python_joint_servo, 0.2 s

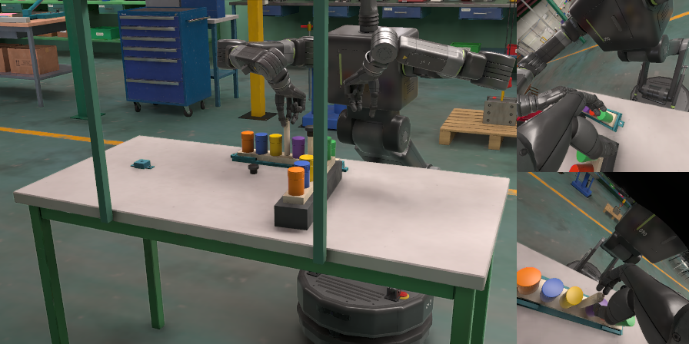R joints 102 23 -90 87 129 -108 -112, 399 -89 140, 0 0 -100, -100 -3 0, 23, tips 15 28 124, 24 65 126, 6 66 125, -10 40 66, -21 39 59. L joints 102 53 -78 107 131 -87 -61, 375 160 202, 0 0 -100, 50 87 0, 60, tips 15 -9 125, 24 -84 125, 6 -84 125, -10 -40 66, -22 -39 59. Torso joints 220. Base. Camera 1934 921 632, -76 -56 -34, -58 81 -3
right.servo_j([1.776, 0.406, -1.577, 1.517, 2.248, -1.884, -1.948])
right.gripper.move(0.023)
right.move_thumb(0.015, 0.028, 0.124)
right.move_index(0.024, 0.065, 0.126)
right.move_middle(0.006, 0.066, 0.125)
right.move_ring(-0.010, 0.040, 0.066)
right.move_little(-0.021, 0.039, 0.059)
left.servo_j([1.779, 0.917, -1.365, 1.861, 2.283, -1.517, -1.071])
left.gripper.move(0.060)
left.move_thumb(0.015, -0.009, 0.125)
left.move_index(0.024, -0.084, 0.125)
left.move_middle(0.006, -0.084, 0.125)
left.move_ring(-0.010, -0.040, 0.066)
left.move_little(-0.022, -0.039, 0.059)
torso.move(0.220)
base.move(0.000, 0.000, 0.000)

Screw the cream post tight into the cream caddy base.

right.servo_j([1.773, 0.419, -1.574, 1.519, 2.256, -1.863, -1.910])
right.gripper.move(0.013)
right.move_thumb(0.015, 0.032, 0.124)
right.move_index(0.024, 0.058, 0.125)
right.move_middle(0.006, 0.062, 0.125)
left.move_little(-0.021, -0.039, 0.060)
